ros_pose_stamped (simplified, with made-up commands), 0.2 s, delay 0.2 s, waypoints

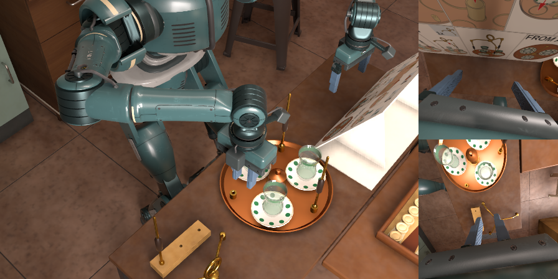R 502 -205 252, 1 0 -100, 98 17 1, 26. L 378 302 131, -1 1 -100, 0 -100 -1, 110. Base. Camera 937 -657 1119, -49 41 -77, 64 76 -1
right_pose: {position: {x: 0.5022, y: -0.2047, z: 0.2521}, orientation: {x: 0.643, y: 0.766, z: 0.001, w: 0.004}}
right_gripper: {position: 0.0261}
left_pose: {position: {x: 0.3780, y: 0.3019, z: 0.1313}, orientation: {x: -1.000, y: 0.001, z: 0.004, w: 0.004}}
left_gripper: {position: 0.1100}
base: {forward: 0.0000, left: 0.0000, turn_left: 0.000}

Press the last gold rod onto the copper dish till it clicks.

right_pose: {position: {x: 0.4856, y: -0.2574, z: 0.2520}, orientation: {x: 0.643, y: 0.766, z: -0.001, w: 0.002}}
left_pose: {position: {x: 0.3778, y: 0.3019, z: 0.1317}, orientation: {x: -1.000, y: 0.002, z: 0.006, w: 0.004}}
base: {forward: 0.0006, left: -0.0002, turn_left: 0.000}
